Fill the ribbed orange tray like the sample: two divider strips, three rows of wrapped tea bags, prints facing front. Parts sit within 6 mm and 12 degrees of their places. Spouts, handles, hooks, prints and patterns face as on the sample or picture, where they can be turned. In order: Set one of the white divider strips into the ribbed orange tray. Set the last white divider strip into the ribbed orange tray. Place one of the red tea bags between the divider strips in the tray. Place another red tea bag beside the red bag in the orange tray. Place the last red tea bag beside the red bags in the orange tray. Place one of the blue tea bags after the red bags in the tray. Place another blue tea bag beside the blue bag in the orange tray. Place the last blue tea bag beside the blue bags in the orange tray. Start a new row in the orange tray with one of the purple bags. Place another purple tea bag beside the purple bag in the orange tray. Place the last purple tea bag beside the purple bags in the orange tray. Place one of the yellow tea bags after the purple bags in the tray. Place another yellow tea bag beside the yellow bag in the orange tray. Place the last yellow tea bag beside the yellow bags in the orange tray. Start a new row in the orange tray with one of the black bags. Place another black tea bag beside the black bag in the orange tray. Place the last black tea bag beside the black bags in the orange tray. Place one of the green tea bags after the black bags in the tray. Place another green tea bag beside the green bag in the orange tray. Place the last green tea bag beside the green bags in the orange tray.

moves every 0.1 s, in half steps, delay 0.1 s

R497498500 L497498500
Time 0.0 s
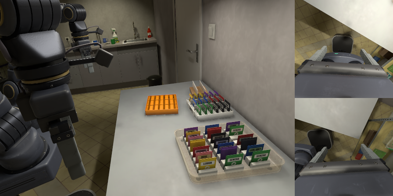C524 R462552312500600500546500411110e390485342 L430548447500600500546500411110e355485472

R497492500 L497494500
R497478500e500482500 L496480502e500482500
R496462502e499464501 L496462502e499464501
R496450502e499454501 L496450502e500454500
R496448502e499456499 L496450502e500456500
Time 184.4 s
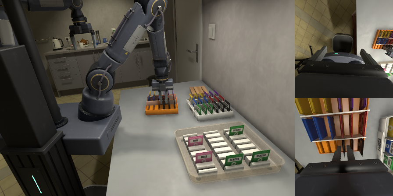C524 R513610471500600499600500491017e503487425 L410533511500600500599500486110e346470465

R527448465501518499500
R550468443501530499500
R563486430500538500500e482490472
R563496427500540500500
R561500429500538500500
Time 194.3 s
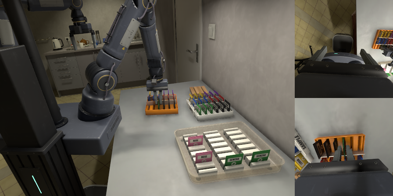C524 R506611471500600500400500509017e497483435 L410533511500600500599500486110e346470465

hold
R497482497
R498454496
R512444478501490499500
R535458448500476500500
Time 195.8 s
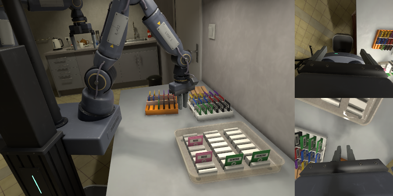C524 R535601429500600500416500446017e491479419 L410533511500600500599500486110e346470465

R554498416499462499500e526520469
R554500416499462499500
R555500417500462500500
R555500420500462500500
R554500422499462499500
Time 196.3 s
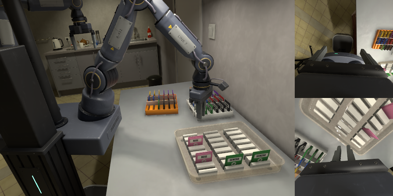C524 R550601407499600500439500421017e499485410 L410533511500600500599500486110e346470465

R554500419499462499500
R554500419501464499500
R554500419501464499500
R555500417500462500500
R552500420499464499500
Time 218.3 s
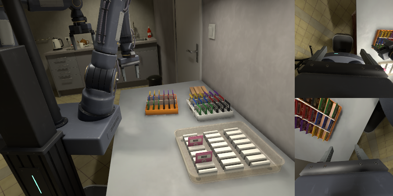C524 R470580496500600500412500453069e476472435 L410533511500600500599500486110e346470465

done
